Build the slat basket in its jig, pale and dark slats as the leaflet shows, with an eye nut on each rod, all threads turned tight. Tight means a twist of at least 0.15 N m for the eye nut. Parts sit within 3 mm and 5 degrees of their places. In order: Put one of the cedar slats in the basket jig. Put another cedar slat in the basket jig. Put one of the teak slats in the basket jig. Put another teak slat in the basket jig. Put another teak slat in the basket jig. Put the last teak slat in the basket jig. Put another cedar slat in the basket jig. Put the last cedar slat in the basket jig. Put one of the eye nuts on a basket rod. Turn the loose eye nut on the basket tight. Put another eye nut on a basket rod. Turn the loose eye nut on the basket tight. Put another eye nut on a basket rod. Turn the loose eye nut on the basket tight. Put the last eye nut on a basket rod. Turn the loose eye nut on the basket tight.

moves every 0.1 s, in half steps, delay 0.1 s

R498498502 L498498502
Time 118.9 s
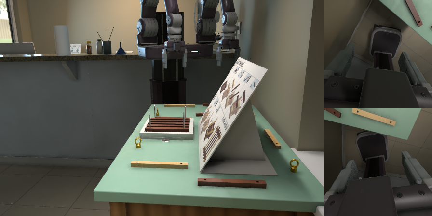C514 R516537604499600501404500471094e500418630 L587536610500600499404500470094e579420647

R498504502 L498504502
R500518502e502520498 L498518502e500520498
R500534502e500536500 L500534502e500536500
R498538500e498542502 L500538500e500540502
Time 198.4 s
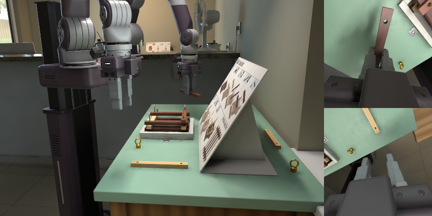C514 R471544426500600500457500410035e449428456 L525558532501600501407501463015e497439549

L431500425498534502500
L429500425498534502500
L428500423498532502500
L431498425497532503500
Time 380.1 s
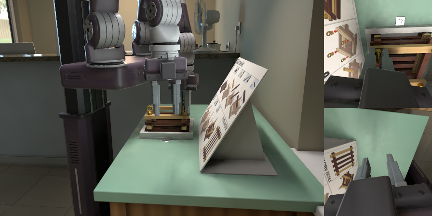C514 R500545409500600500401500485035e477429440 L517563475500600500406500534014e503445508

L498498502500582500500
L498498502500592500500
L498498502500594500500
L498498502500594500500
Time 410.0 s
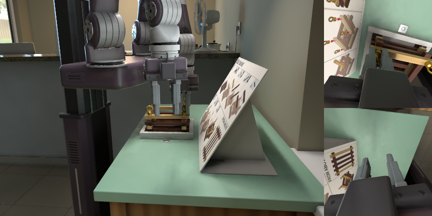C514 R500545409500600500401500485035e477429440 L517563475500600499401500515014e504446508

L498498502500608500500
L498498502500608500500
L498498502500608500500
L498498502500610500500
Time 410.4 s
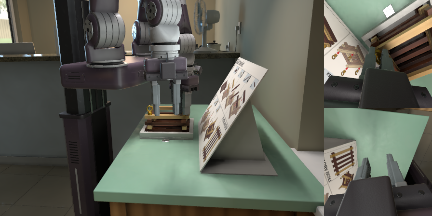C514 R500545409500600500401500485035e477429440 L517563475500600499454500589014e504446508

L500498502500610500500
L500498502500608500500
L500498502500604500500
L500498502500578500500
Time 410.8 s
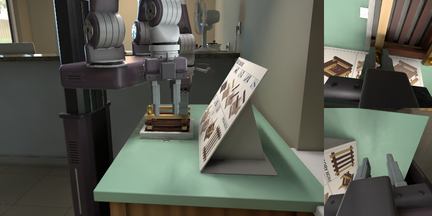C514 R500545409500600500401500485035e477429440 L517563475500600500524501597014e504446508

L500498502500478500500
hold
hold
hold
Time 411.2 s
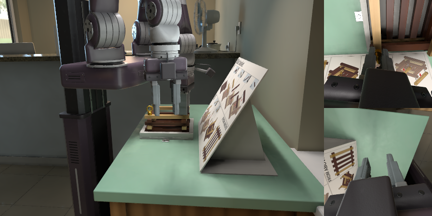C514 R500545409500600500401500485035e477429440 L518563475500600500534500594014e504446508

hold
L498498502500500500536
hold
hold
hold
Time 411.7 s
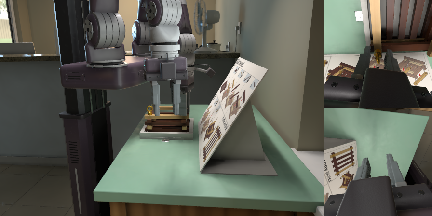C514 R500545409500600500401500485035e477429440 L517563475500600500534500594050e504446508

L498494502
L498470502
L497444505
L493426516
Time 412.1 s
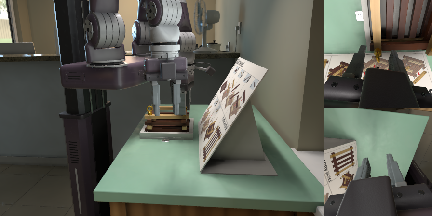C514 R500545409500600500401500485035e477429440 L517559475500600500534500594050e502441511

L488420529
L479436547
L474456559
L474470559
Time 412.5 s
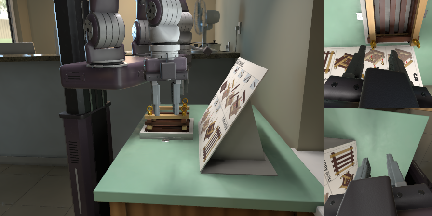C514 R500545409500600500401500485035e477429440 L514544483500600499534501594050e497430524

L476480552
L482486541
L488490529
L494496518
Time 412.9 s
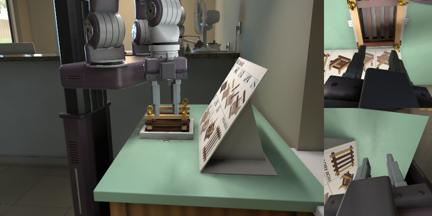C514 R500545409500600500401500485035e477429440 L510540492500600499534501594050e494426530

hold
hold
hold
hold
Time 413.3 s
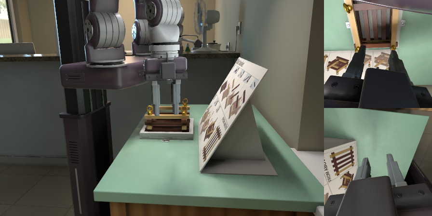C514 R500545409500600500401500485035e477429440 L509540494500600500534501594050e494426531

hold
hold
hold
hold
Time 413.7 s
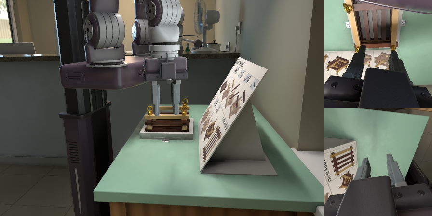C514 R500545409500600500401500485035e477429440 L509540494500600500534500594050e494426531

hold
hold
hold
hold
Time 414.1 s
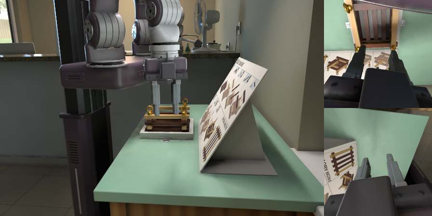C514 R500545409500600500401500485035e477429440 L509540494500600500534500594050e494426531

done
